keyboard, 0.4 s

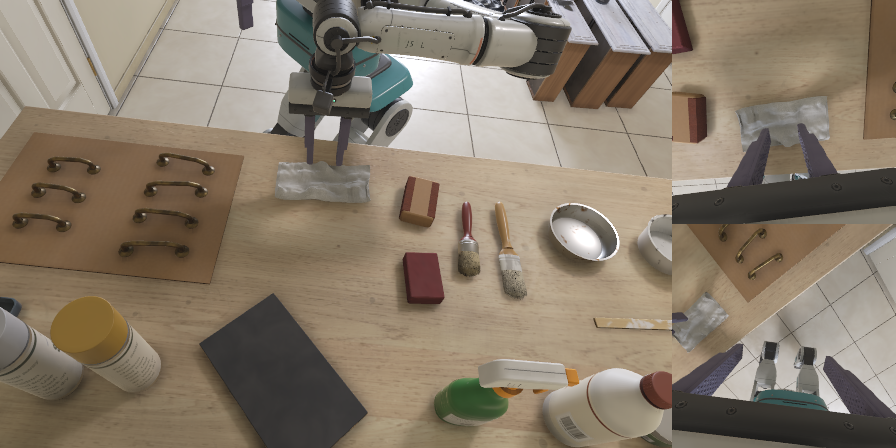R -169 416 750, 0 100 0, -65 0 76, 128. L 27 575 536, 0 100 0, -100 0 0, 44. Camera 666, 7 83 55, 100 -8 0

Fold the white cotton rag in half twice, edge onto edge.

L> d1 f12 w4
